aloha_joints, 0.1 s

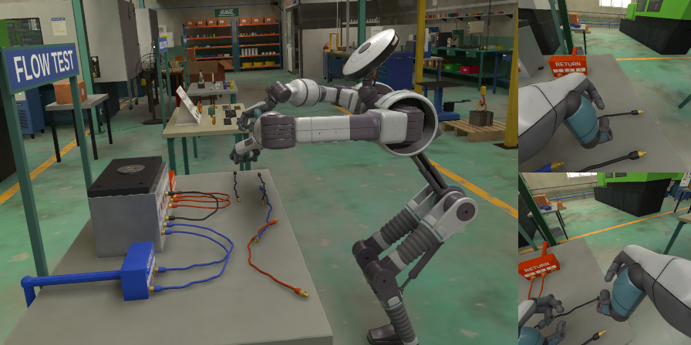R joints 142 95 -97 133 -115 63 -85, 626 -406 205, 32 47 -82, 78 -63 -5, 10, tips 24 37 133, 26 80 135, 8 54 92. L joints 128 15 -100 114 -139 67 -50, 655 -268 94, 4 -55 -83, -100 -8 1, 10, tips 24 -37 133, 26 -79 135, 9 -54 93. Torso joints 314. Base. Camera 756 1872 667, -7 -96 -28, -99 9 -5
[2.239, 0.254, -1.748, 1.992, -2.423, 1.164, -0.868, 0.08, 0.024, -0.037, 0.133, 0.026, -0.079, 0.135, 0.009, -0.054, 0.093, 2.474, 1.657, -1.691, 2.314, -2.002, 1.095, -1.479, 0.08, 0.024, 0.037, 0.133, 0.026, 0.080, 0.135, 0.008, 0.054, 0.092, 0.314, 0.000, 0.000, 0.000]

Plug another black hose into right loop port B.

[2.212, 0.154, -1.751, 1.882, -2.430, 1.135, -0.876, 0.09, 0.024, -0.036, 0.134, 0.026, -0.080, 0.135, 0.009, -0.054, 0.092, 2.511, 1.781, -1.700, 2.259, -1.858, 1.021, -1.778, 0.08, 0.024, 0.037, 0.133, 0.026, 0.079, 0.135, 0.008, 0.054, 0.093, 0.315, 0.000, 0.000, 0.000]
